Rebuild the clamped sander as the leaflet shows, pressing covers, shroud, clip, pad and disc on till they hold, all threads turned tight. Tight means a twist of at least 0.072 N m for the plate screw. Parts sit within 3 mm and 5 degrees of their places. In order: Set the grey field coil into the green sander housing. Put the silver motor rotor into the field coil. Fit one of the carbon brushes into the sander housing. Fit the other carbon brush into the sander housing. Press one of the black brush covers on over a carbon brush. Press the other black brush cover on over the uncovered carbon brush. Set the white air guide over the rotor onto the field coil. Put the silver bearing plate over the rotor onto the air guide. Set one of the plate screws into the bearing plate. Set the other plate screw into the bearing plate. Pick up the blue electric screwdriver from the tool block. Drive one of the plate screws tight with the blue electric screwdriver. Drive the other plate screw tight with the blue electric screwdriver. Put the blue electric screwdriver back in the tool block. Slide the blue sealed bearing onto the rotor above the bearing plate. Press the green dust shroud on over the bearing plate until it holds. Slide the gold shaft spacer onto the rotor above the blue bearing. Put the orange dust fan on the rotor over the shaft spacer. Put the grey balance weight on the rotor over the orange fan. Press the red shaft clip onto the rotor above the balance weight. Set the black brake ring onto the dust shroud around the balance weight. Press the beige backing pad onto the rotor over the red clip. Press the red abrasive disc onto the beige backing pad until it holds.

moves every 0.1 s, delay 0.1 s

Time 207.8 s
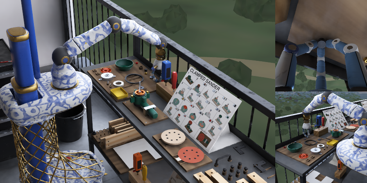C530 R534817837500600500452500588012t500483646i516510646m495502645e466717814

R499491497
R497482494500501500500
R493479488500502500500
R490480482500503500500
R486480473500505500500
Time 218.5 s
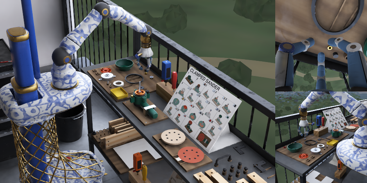C530 R512804854500600500463500593035t500474647i522513647m478513647e450701822

R499508546500497499500
R499505535501498499500
R499502520
R500501507501499500500
hold
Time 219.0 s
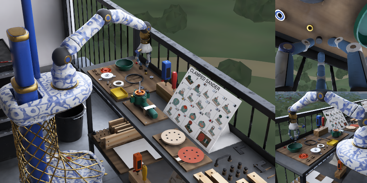C530 R511807875500600499459500591035t500475647i522513647m478513647e451712832

hold
hold
hold
R500507499e499503503
R500515498e500506504
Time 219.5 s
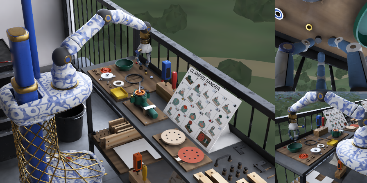C530 R511808876500600500458500591035t500475647i522513647m478513647e451712832

R500518498
R500517499
R500514500
R500511500
hold
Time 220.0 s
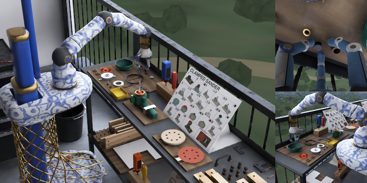C530 R511816875499600500458500591035t500475647i522513647m478513647e452716833

hold
hold
R500501500
R500502500
R500500500
Rm499500500
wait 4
Rt500501500i499500500m501500500
Rt500505500i496498500m504498500
R500501500
Rt500505500i496497500m504498500
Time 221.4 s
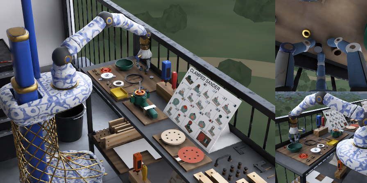C530 R511817875499600500458500591031t500477647i520512647m480512646e453717834

Rt500505500i496497500m504498500
Rt500505500i496498500m504498500
Rt500505500i496498500m504498500
Rt500499500i496498500m499500500
Ri496497500m499500500
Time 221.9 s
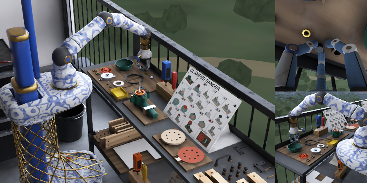C530 R511817875500600500458500591020t500483647i515509647m483510647e453717834

Ri496497500
Ri496497500
Ri496498500
Ri495498500
Ri495498500
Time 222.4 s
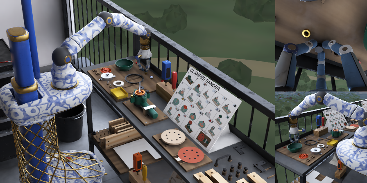C530 R511817875500600500458500591018t500481647i510505647m483510647e453717834

Ri495497500
Rt500502499i498499499m502499499
Rt500506498i495497496m507496497
Rt500507497i494496495m509495496
hold
